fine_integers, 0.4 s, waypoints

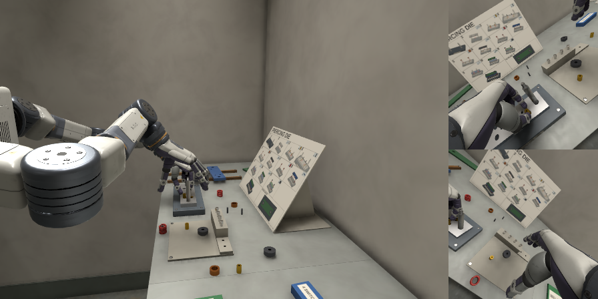R 564 17 942, 0 0 -100, 100 9 0, 96, tips 15 -12 123, 21 106 124, 4 106 125, -13 107 122, -28 104 102. L 574 240 842, 1 -20 -98, -99 17 -4, 3, tips 15 -33 123, 16 -59 125, 7 -45 63, -11 -43 56, -22 -42 51. Base. Camera 555 -724 1209, 16 96 -22, 99 -17 0
56424,1741,94202,21215,23112,15,9600,1500,-1208,12305,2111,10568,12423,396,10635,12531,-1254,10673,12161,-2814,10440,10221,57352,24041,84185,19396,-23026,2323,326,1524,-3343,12329,1597,-5874,12471,668,-4464,6319,-1052,-4315,5565,-2224,-4158,5064,0,0,0

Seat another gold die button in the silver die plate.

56417,1732,94216,21213,23111,18,9600,1492,-1200,12307,2112,10562,12425,393,10631,12533,-1256,10666,12164,-2814,10435,10224,57354,24057,85115,19395,-23020,2318,590,1527,-3199,12375,1599,-6119,12518,669,-4294,6815,-1050,-4149,6088,-2128,-3995,5525,0,8,1
